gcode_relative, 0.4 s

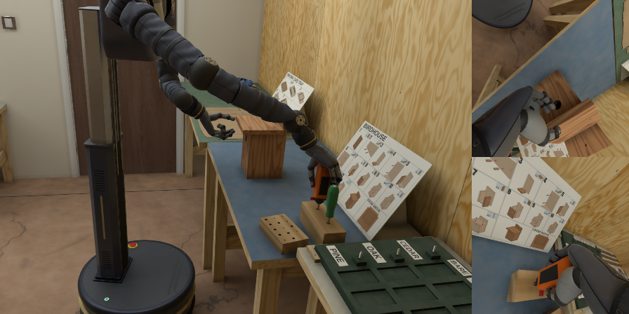R 714 -350 156, 1 -5 -100, 98 -21 2, 35, tips 1 21 122, 22 67 124, 4 73 125, -13 76 121, -28 88 110. L 398 14 208, 97 25 -1, 1 0 100, 34, tips 15 -22 124, 24 -71 125, 6 -71 125, -10 -40 66, -22 -40 59. Base. Camera 468 -1525 723, -3 92 -39, 100 5 6

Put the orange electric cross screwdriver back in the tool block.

T1 G91 G1 X0.3 Y0.8 Z-1.3 A0.0 B0.0 C0.0 S23.5
T1 M100 (thumb) -6.2 -35.4 10.4
T1 M100 (index) 1.5 17.4 5.6
T1 M100 (middle) -0.3 11.8 3.7
T1 M100 (ring) -0.8 3.5 0.7
